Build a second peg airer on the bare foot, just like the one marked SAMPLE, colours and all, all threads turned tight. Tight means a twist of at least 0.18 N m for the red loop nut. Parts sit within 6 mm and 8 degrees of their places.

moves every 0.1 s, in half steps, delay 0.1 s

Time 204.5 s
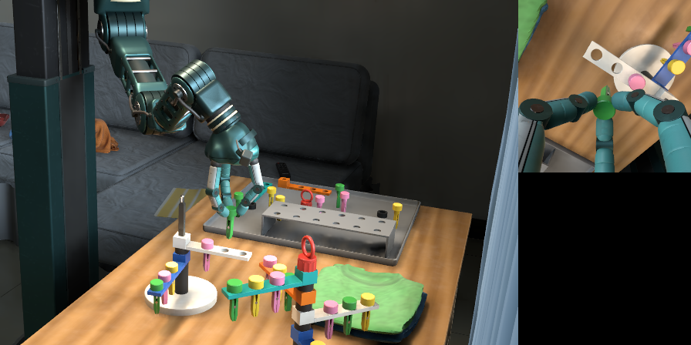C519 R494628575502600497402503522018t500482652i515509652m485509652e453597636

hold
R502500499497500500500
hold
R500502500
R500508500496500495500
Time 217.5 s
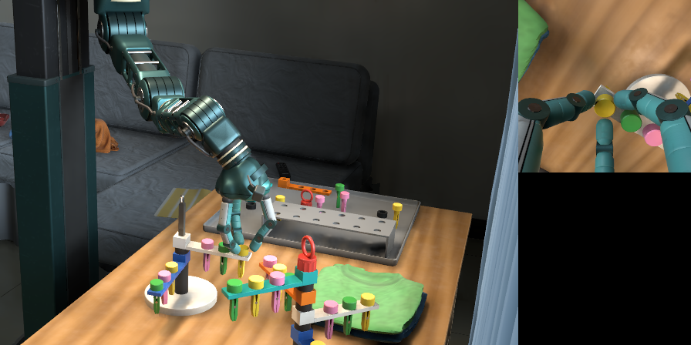C519 R501641567505600493402506519028t500478652i518511653m479512652e455591635

R549470534500496500500i503502500
R575492549500494500500
R590506556500496497500
R592512562500496497500
R587512565499494498500
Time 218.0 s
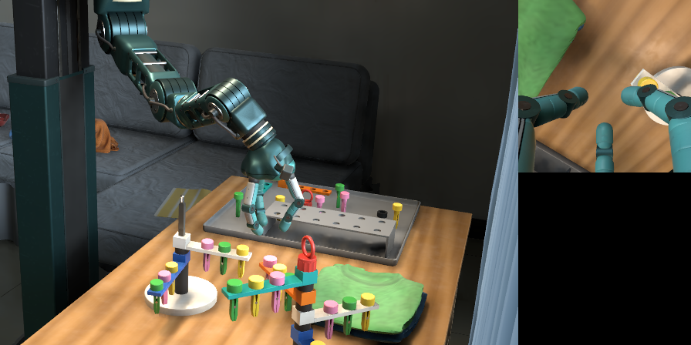C519 R515635576506600493402507517040t500472652i524514653m475514652e462593640

R585512567499494498500
R583514571500496497500
R580514573500496497500
R577514575500494497500
R575514579500494497500
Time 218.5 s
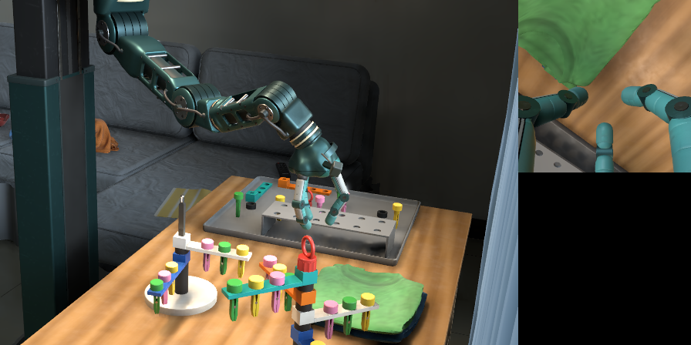C519 R538638595508599493401509512040t500472652i524514653m475514652e474598650

R573512580500494497500
R570514583
R567514585500496497500
R562514589500494497500
R560512590500494497500
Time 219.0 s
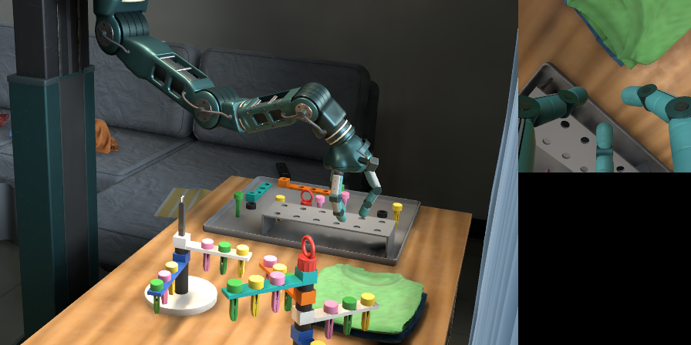C519 R557642616510599494401511507040t500472652i524514653m475514652e484601662

R557514592
R554514594502496499500
R550512597500494497500
R546512598500494497500
R543514600502494499500
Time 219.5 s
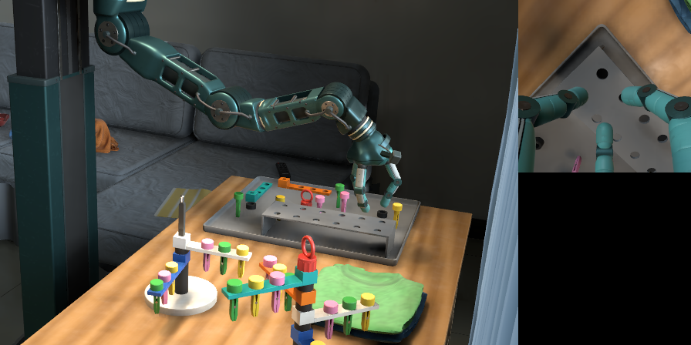C519 R572646641512599495401512503040t500472652i524514653m475514652e491604675

R540514599502494499500
R537512602500494497500
R532512603500496497500
R529512605503496498500
R525514606503494498500
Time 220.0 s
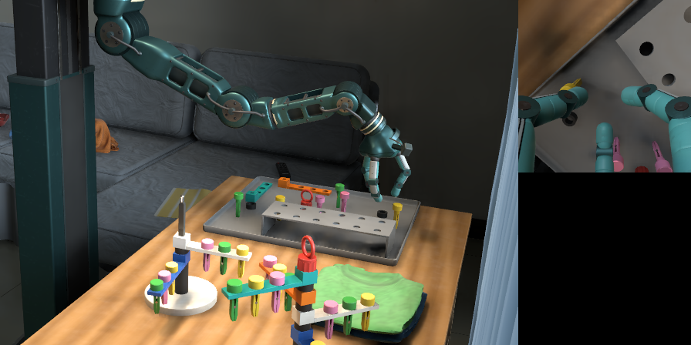C519 R583649668514599496401514498040t500472652i524514653m475514652e495607689

R520514596
R516510580502496499500
R512506553
R505502524
hold
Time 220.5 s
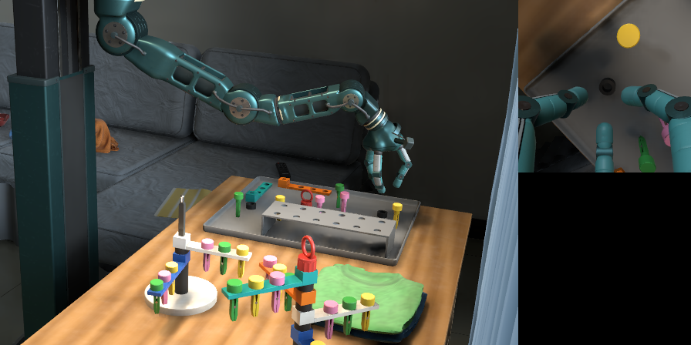C519 R588652691515599498401515494040t500472652i524514653m475514652e497608700

hold
hold
R500522500
R500546500
R500560500
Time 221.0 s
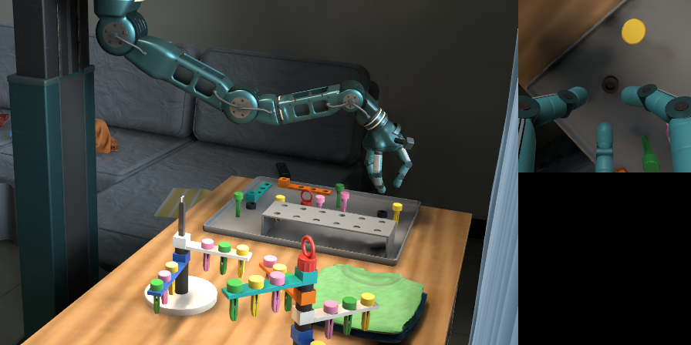C519 R588654692515599498401515495040t500472652i524514653m475514652e497608701

R500558500
R500554500
R500548500
R500528500
hold
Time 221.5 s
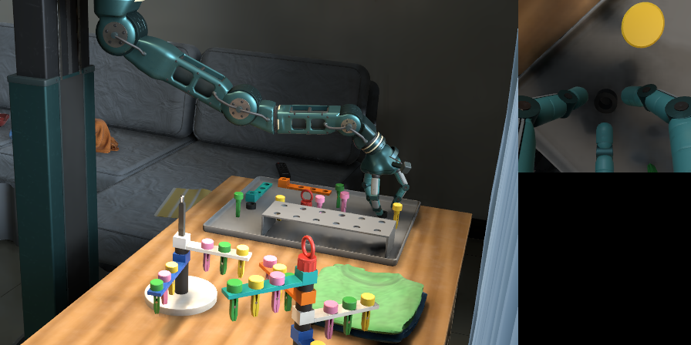C519 R588669692515599498401515494040t500472652i524514653m475514652e497608701

R500500500
hold
Rt500502501i497498500m502499501
Rt500504501i495497500m503498501
Rt500505500m504498500
Rt500506500i495497500m505497500
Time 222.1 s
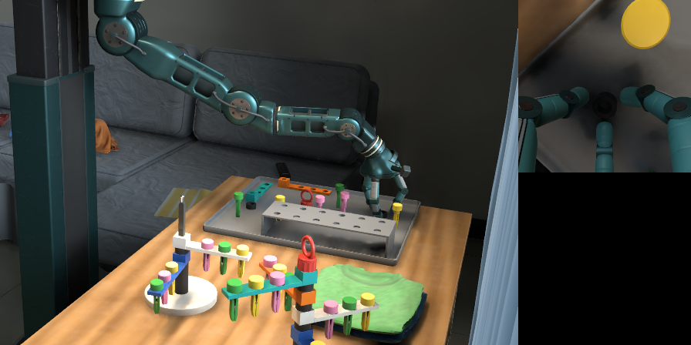C519 R588670692515599498401515494036t500474653i522513653m477514653e497608701

Rt500506500i495497500m505497500
Rt500506500i495497500m505497500
Rt500506500i495497500m505497500
Ri497498500m503498500
Rt500504498i495497497m505497497
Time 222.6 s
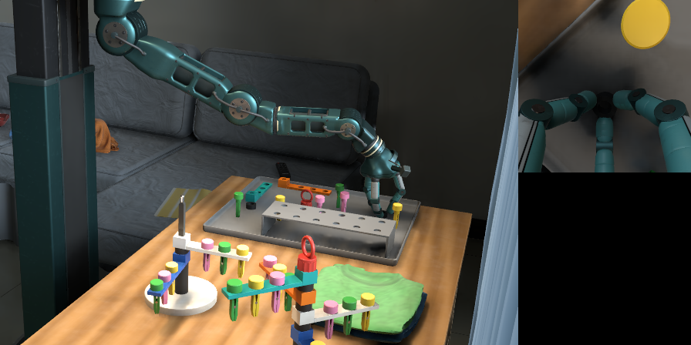C519 R588670692515599498401515494022t500482653i516509653m482510653e497608701

Rt500507496i491495495m509495495
Rt500509495i488493493m512493493
hold
Ri492495495
Rm508495496
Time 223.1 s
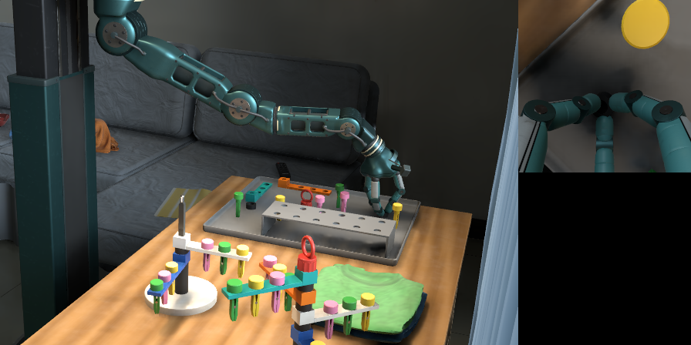C519 R588669692515599498401515494013t500486651i513507651m486508651e497608701

hold
R499500498i493495496
R493480487
R486460473500504500500
R472446451500508500500
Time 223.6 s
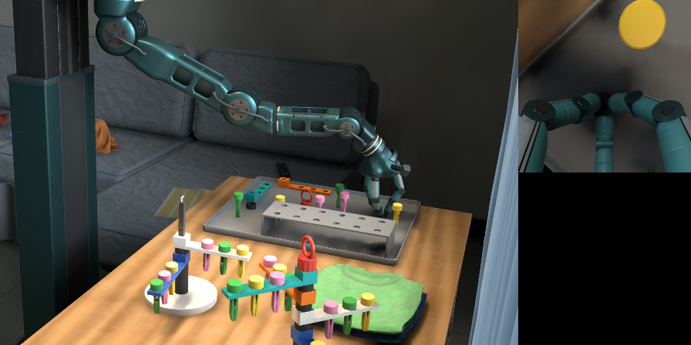C519 R588668691515599498401515494013t500486651i512507650m486508651e496610700

R458444429500510500500
R449446419500510500500t500507496i494496497m507495496
R445448417501510502500
R444450419501510502500i494496497m507495496
R444448419500512503500i495496498m506495497
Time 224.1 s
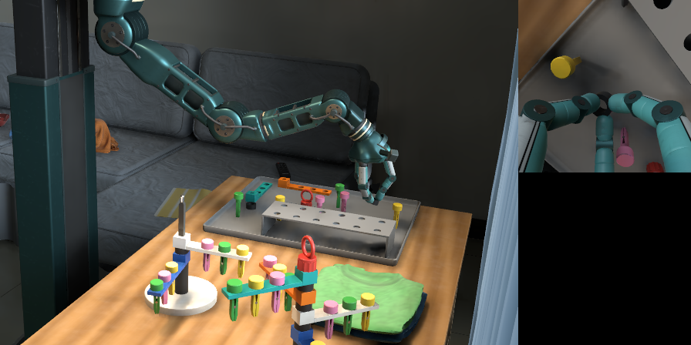C519 R577654673516599497401516503013t500486651i512507650m486508651e489618692

R441450422500512503500i495495498m506495497
R439450423500512500500i495495497m506495497
R436452423500512500500i495495497m506494497
R435454424500512503500i495495497m506494497
R432456426500512503500i495495497m506494496
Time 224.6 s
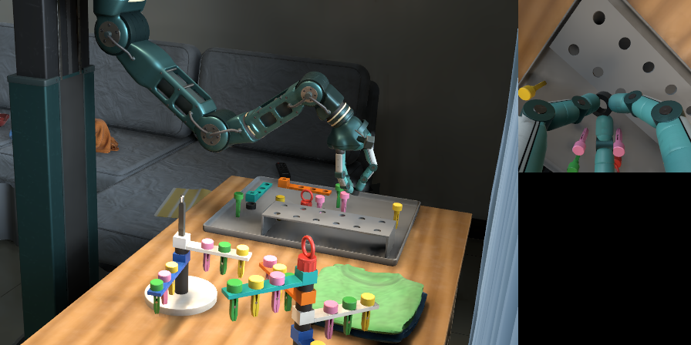C519 R561641652516599495402516514013t500486651i512507651m486508651e483621682

R432456426501512502500i495495497m506494496
R429458426501514502500i495495497m506494496
R429460426500514500500i495495497m506494497
R427462427500514500500i495494497m505494497
R426464428500514503500t500508496i496494497m505494497
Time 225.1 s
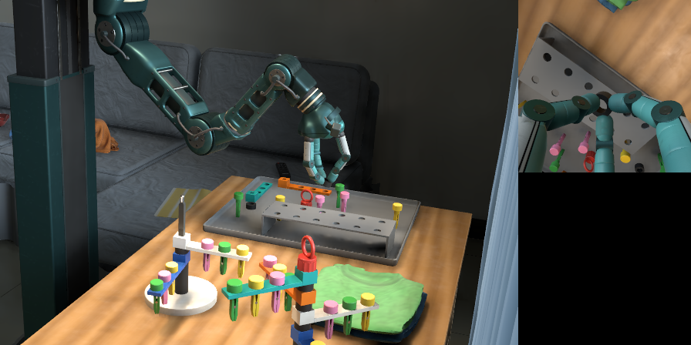C519 R542629633514599494404516525013t500486651i512507651m486508651e477619670

R424466429500514503500i496494497m505493497
R424468429500514500500i496494497m505493497
R423470428500516500500i496494497m505493497
R422474426500516500500i496494498m505493497
R421476429501516502500i496494498m505493497
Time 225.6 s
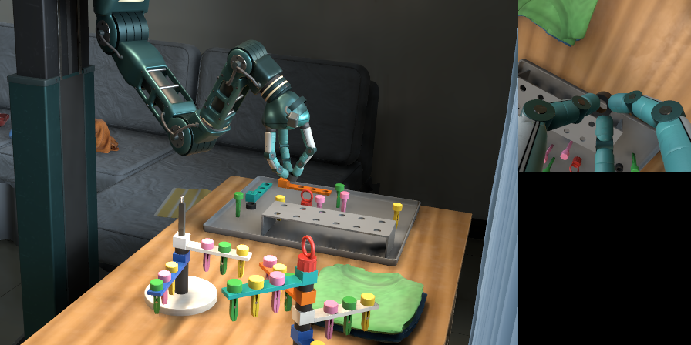C519 R521620613513599492409515538013t500486651i512507651m486508651e469616657

R420478430500514503500i496494498m505493497
R418482431498514501500i496494497m505493497
R417486429500516500500i496494497m505493497
R415488431500516500500i496494497m505493497
R412490433500516500500t500509495i497494497m505493496
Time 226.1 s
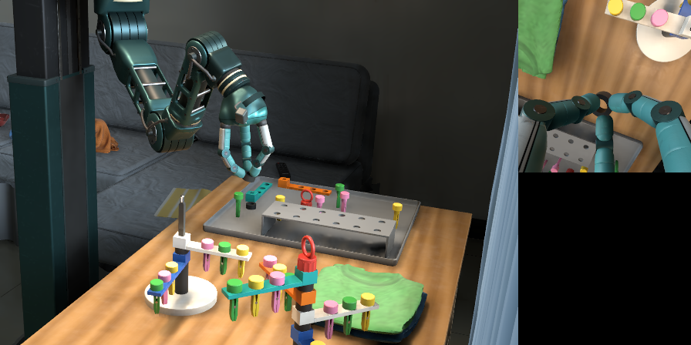C519 R499615594512599491415515550013t500486651i512507651m486508651e457611646

R411492436498514501500i497494497m505493496
R412494440498514501500i497494498m505493497
R425498451500512500500i497494497m504493497
R441498463500510500500i497494497m504493497
R466500480i497494497m504493497
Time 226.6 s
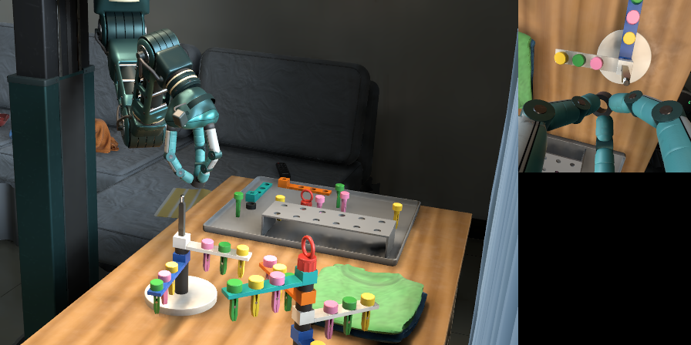C519 R477613578510599489422515561013t500486651i512507651m486508651e444607638

R488500494498502501500i497494498m504493497
Ri497494498m504493497
Ri497494498m504493497
Ri497494498m504493497
Ri497494498m504493497
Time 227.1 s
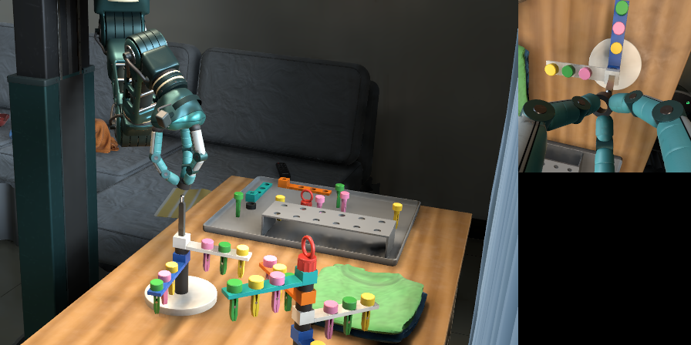C519 R472613575510599488424515563013t500486651i512507651m486508651e441607637

R497502502496500491500t500509495i497494498m504493497
R492504503486500478500i497494498m504493497
R488510504484500475500i497494498m504493497
R489518505488500479500i497494498m504493497
R495526504492500486500i498494498m504492497
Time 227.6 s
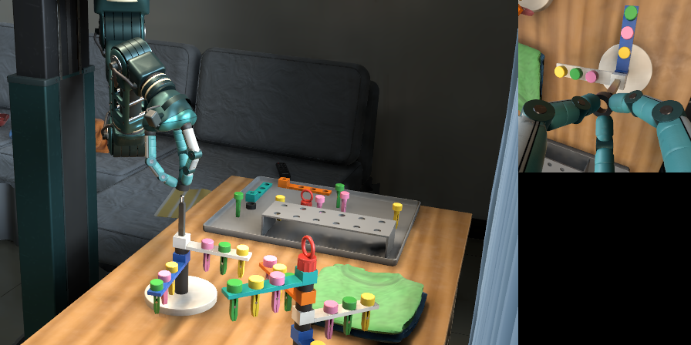C519 R471615576523595480427531561013t500486651i512507651m486508651e437614640

R500530500i498494498m504492497
R500532500i498494498m504492497
R500532500i497494498m504492497
R500540500i497494498m504492497
R500556500t500508496i498494498m504492497
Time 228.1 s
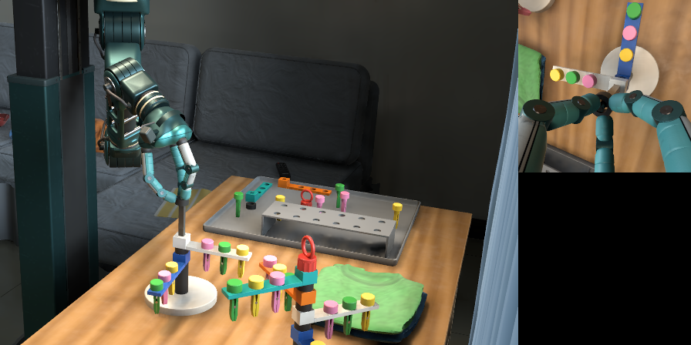C519 R471622576527594477428535560013t500486651i512507651m486508651e434621644

R500568503t500509495i498494498m503493497
R500582503t500505498i493496497m508495497
R500592500i494496497m507496498
R506510488503500500500t500505500i497498499m503498500
R508508484504500502500
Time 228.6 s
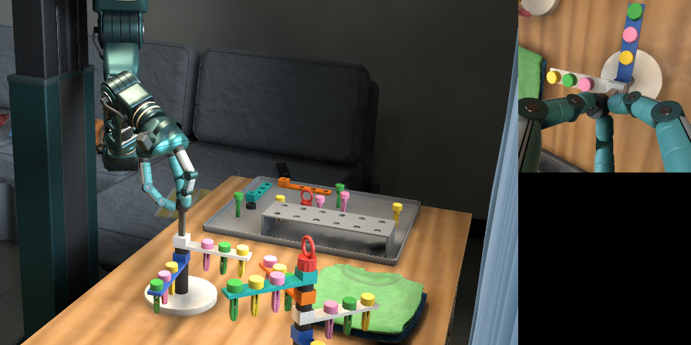C519 R470626576531591472430542558014t500481651i511506650m487507650e433627649

Rt500508499i496498498m505497498
Rt500508498i495497497m507496497
R505514496
R505514496t500508497i494496497m509495496
R505510494
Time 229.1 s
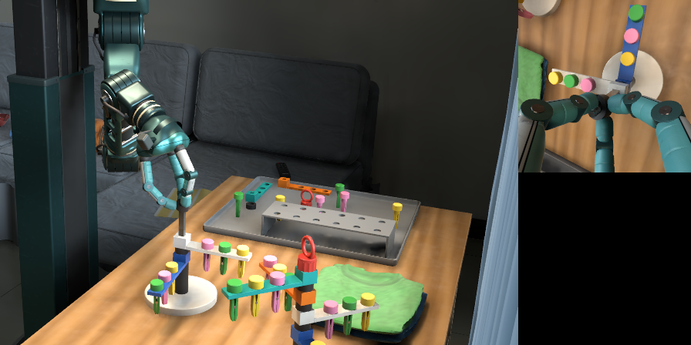C519 R471626576531591473430541558014t500484652i511506650m485509651e433626648

hold
R502508496
hold
R503506498
R503504498
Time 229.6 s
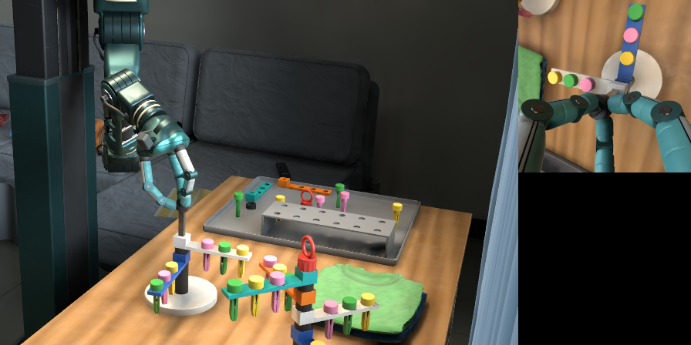C519 R470626576530591473429541558014t500484652i511506650m485508651e433626648

R502502499
hold
R500502500t500506498i495497498m506496498
Rt500502499i499499499m502499499
Rt500499500i501500500m499500500
R502502499t500499500i501501500m499501500
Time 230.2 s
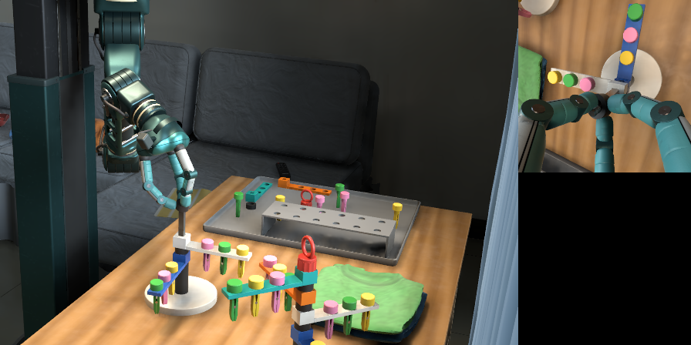C519 R470625576530592473429540558015t500483652i511506650m485509651e432626648

Rt500498500i502501500m498501500
Rt500497500i502501500m498501500
Rt500493500i507504501m494504500
Rt500489500i510506501m491505501
Ri510506501
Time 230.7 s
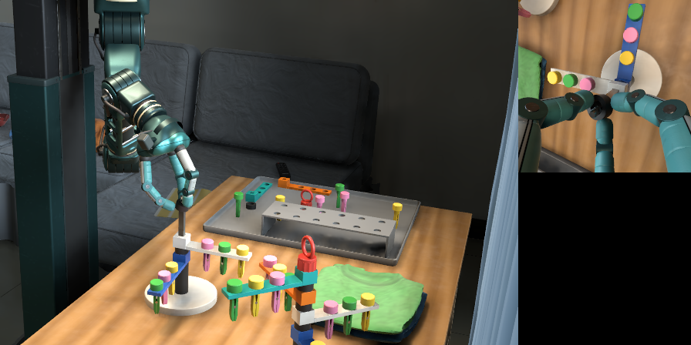C519 R470626576530592473429540558026t500477652i516509651m481511651e433626648

Rt500496500i507504501m496502501
hold
hold
R500472500t500499500
R501442502t500503499i496498499m505497498
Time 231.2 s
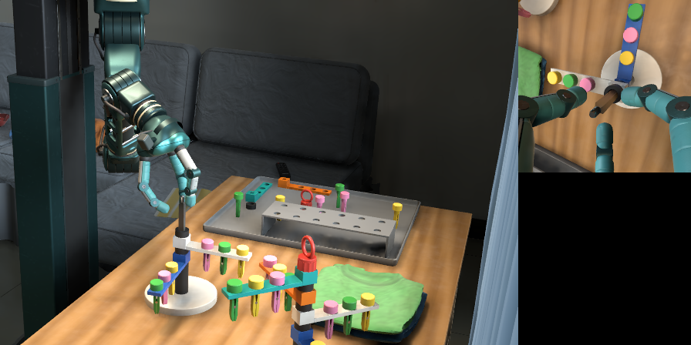C519 R470625576530592474429540558041t500471652i524514652m475514652e433626648

R511424505498496501500t500501500i500500501m501500500
R525430514498490501500t500502500i497498499m503498499
R554464527497478502500t500499501i502501501m498501501
R582504542497468502500
R595526552495462504500
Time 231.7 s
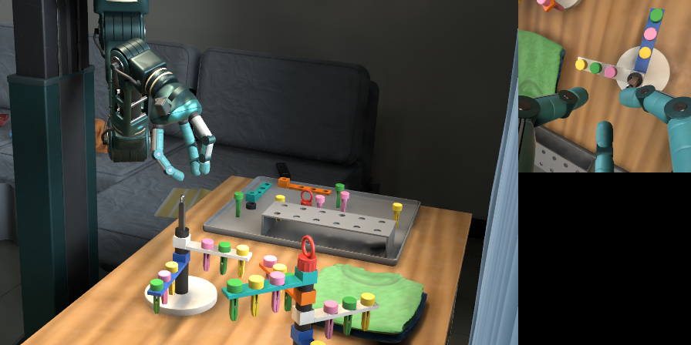C519 R479611580532592475423540549038t500472652i523513652m477513652e437617642

R594528555494462502500
R589526559494462502500
R587524563496462501500
R584526568494462499500
R582526569493462500500
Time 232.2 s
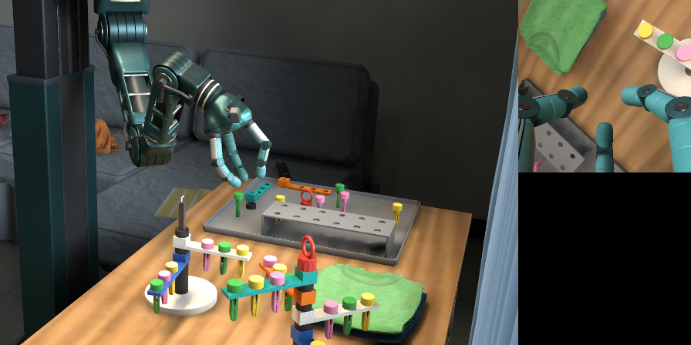C519 R503618596537591482410540517040t500471653i524514653m476514652e448621649

R580526573493462500500
R577526575496462501500
R572526579496462501500
R569526581494462499500
R565526586494460499500
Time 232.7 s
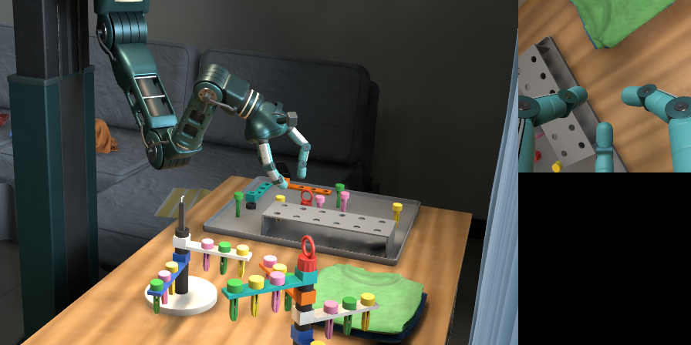C519 R524625616541591491410539483040t500471653i524514653m476514652e457625657

R562526589493460500500
R557526589492462499500
R554526592493462497500
R551526594494462499500
R546526595494462499500
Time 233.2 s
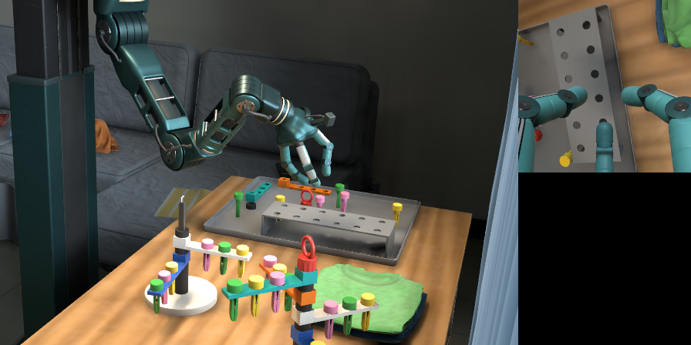C519 R540632640543590500422537449040t500471653i524514653m476514652e464628667

R542526598495460496500
R538526601495460496500
R534526601493462497500
R530526602493462497500
R525528603495460496500
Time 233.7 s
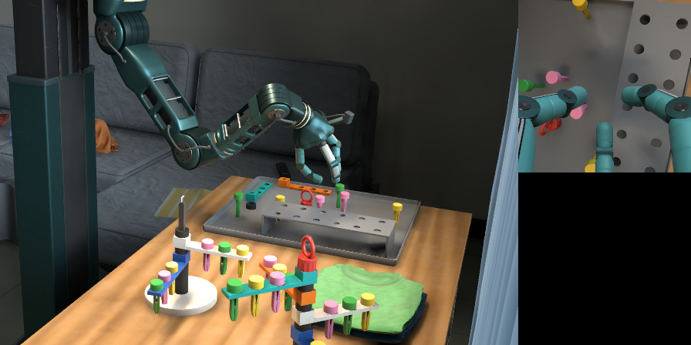C519 R550639667543590510446534423040t500471653i524514653m476514652e470631677

R521526604495460496500
R516526604495460496500
R512526605495460496500
R507526606495462496500
R503528606494462495500
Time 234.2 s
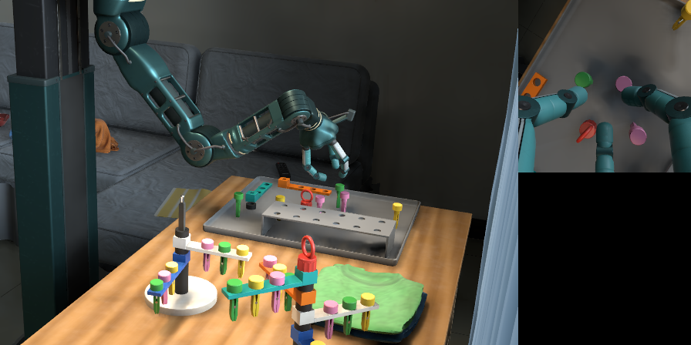C519 R555647696541589520479531407040t500471653i524514653m476514652e474632688

R497528606495460494500
R493526606496460495500
R489526607495460496500
R485526602495462494500
R485524588496466495500
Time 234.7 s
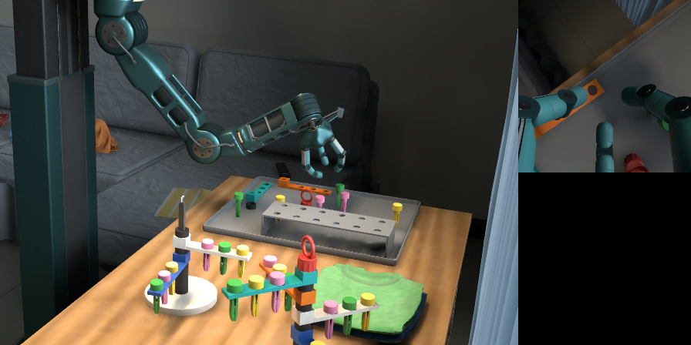C519 R554654725536589529515526404040t500471653i524514653m476514652e476634700

R485518568498474497500
R491508536499486498500
R497504512500494500500
hold
hold
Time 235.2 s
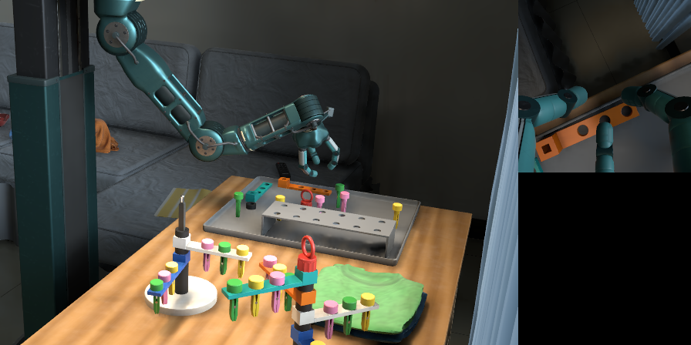C519 R551657737533588533531523408040t500471653i524514653m476514652e476634706

R500516497
R500532497
R499538498
R502532499
R500526500
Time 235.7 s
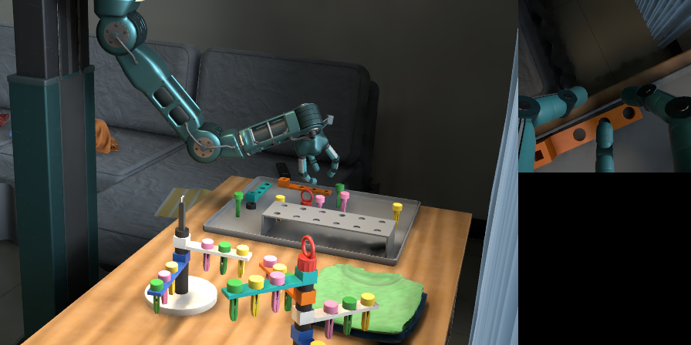C519 R551663736533588533531524408040t500471653i524514653m476514652e475635706

R499522498
R500514493
R502504482
R502500472
R501500467
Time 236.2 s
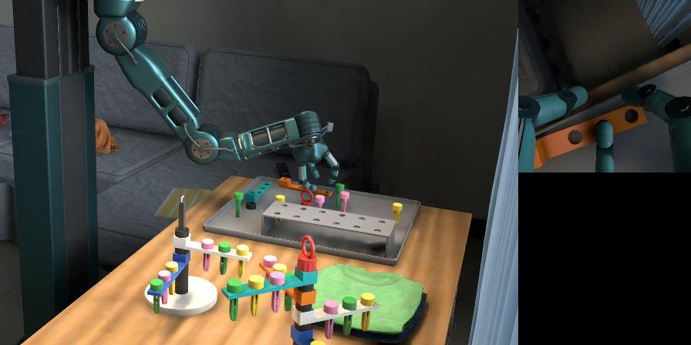C519 R551667734533588533531523408040t500471653i524514653m476514652e474636706

R499500468
R500498476
R501490487
R501480494
R500468500
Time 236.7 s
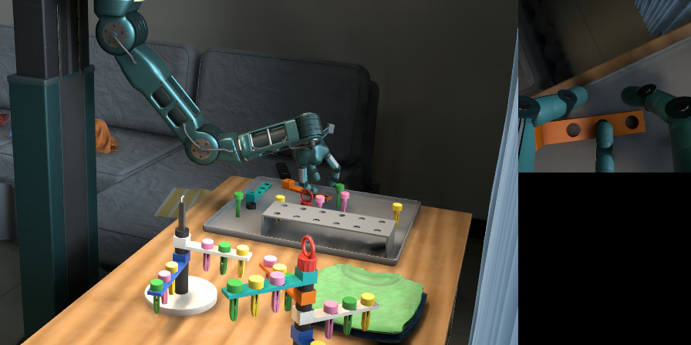C519 R551666728533588534531524408040t500471653i524514653m476514652e475635702

R500460500
R500472500
R500490500
hold
hold
R500494500500512500500
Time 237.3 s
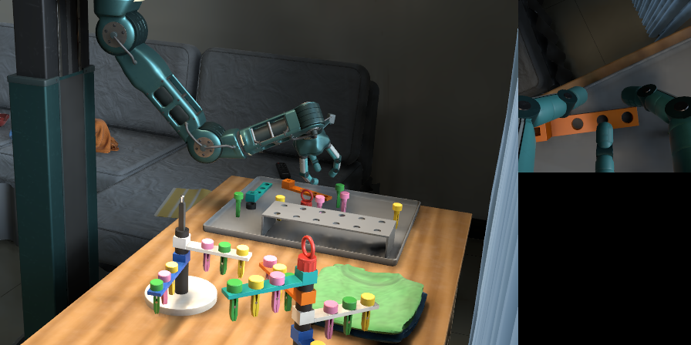C519 R551660728533588533531523408040t500471653i524514653m476514652e476634702

R500490500500524500500
R500488500500528500500
R503488500500526500500
R503494500502516499500
R500498500
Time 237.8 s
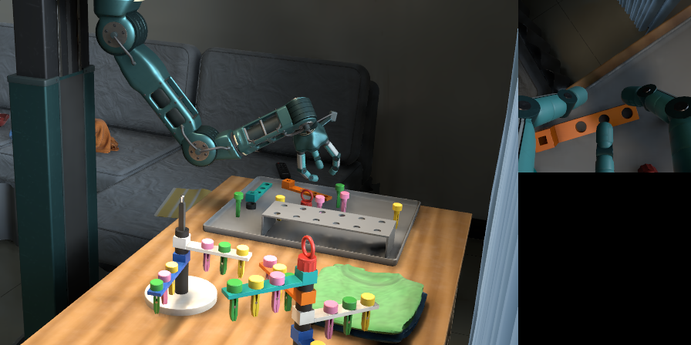C519 R552657727538588527513524404040t500471653i524514653m476514652e473637704

hold
hold
R500518500
R500534500
R500538500
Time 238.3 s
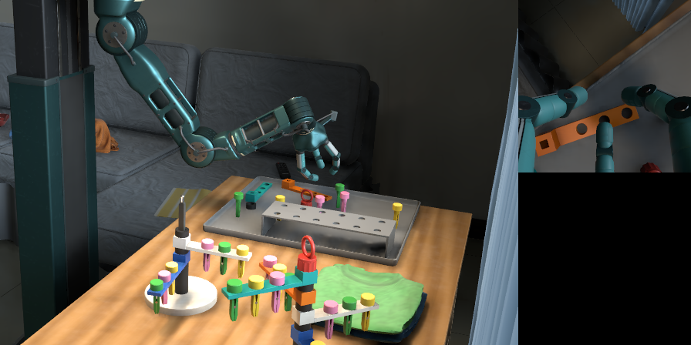C519 R552658727539588527511524404040t500471653i524514653m476514652e471638704

R500532500
R500528500
R499522498497500500500
R496512491
R495504484500500500500
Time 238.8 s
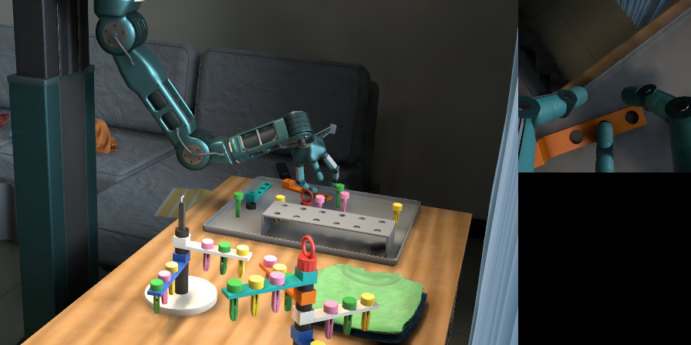C519 R552667727539588526511524403040t500471653i524514653m476514652e469640704

R494500477
R494498477
R495492486
R498482494
R500466500
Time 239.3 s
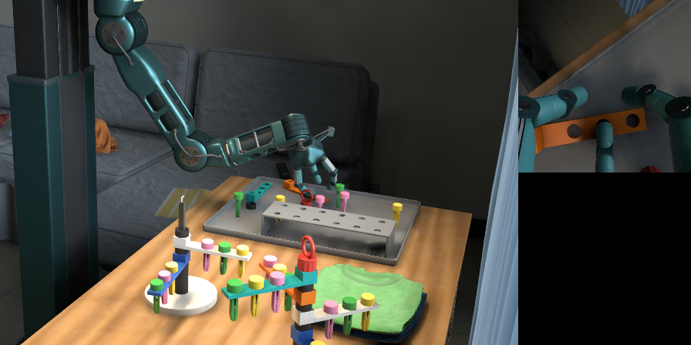C519 R550666723539588526511524403040t500471653i524514653m476514652e468640702

R500458500
R500472500
R500490500
hold
hold
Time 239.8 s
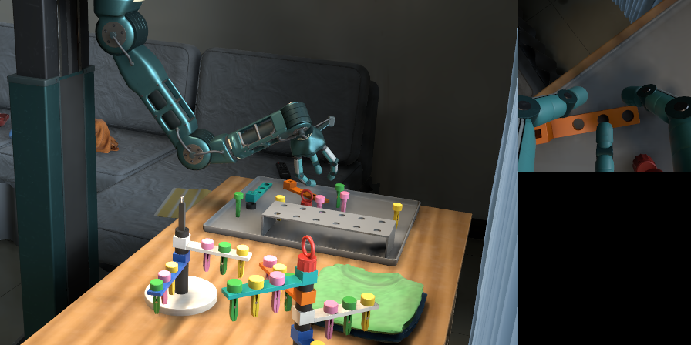C519 R550660723539588526511524403040t500471653i524514653m476514652e470639702

hold
R500494500e498492501
R500482500e498482501
R500470500e498468501
R500460500e500460500
R500450500e502456499
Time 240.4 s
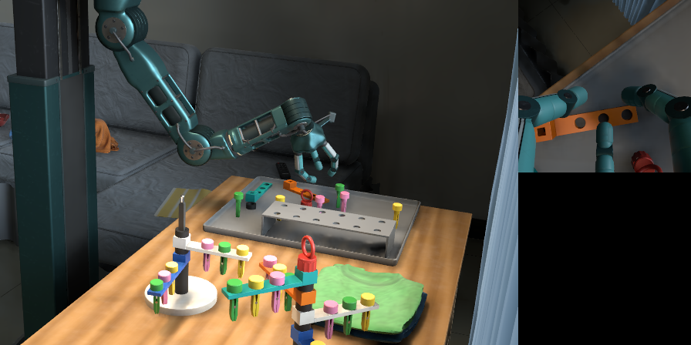C519 R550656723539588526511524403040t500471653i524514653m476514652e470635702

R500446500e503456500
R500452500e502458499
R500460500e500460500
R500462500e498460501
R500460500e498458501
